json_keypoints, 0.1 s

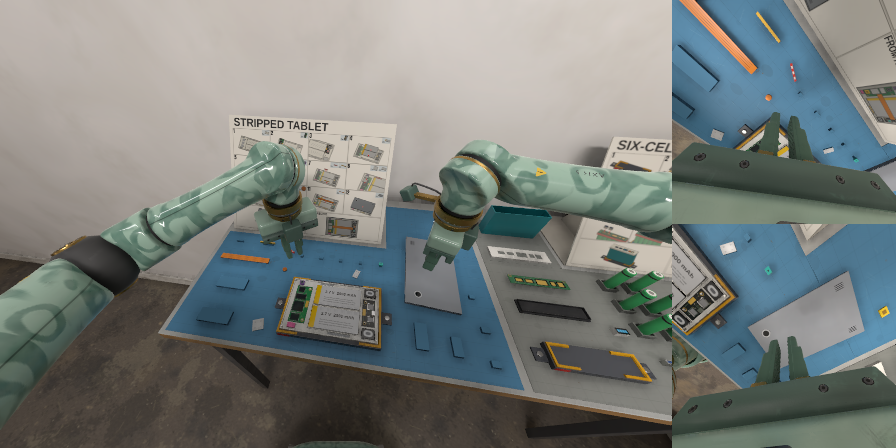R 457 -196 909, 1 0 -100, 87 -49 1, 12. L 499 95 891, -1 0 -100, 45 -89 0, 13. Base. Head 0 45. Camera 183 0 1291, 71 0 -71, 0 -100 0
{"right": {"points": [456.4, -196.6, 1029.1, 443.5, -188.6, 909.0, 471.4, -204.3, 909.2]}, "left": {"points": [499.9, 95.1, 1011.5, 506.5, 79.9, 891.5, 491.7, 109.4, 891.5]}, "base": [0.0, 0.0, 0.000], "head": [-0.002, 0.785]}

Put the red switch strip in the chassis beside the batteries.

{"right": {"points": [456.6, -196.7, 1028.9, 443.6, -188.7, 908.8, 471.6, -204.3, 909.0]}, "left": {"points": [515.6, 100.7, 1008.9, 517.9, 84.3, 888.9, 511.5, 116.7, 888.9]}, "base": [0.1, 0.1, 0.000], "head": [-0.004, 0.785]}
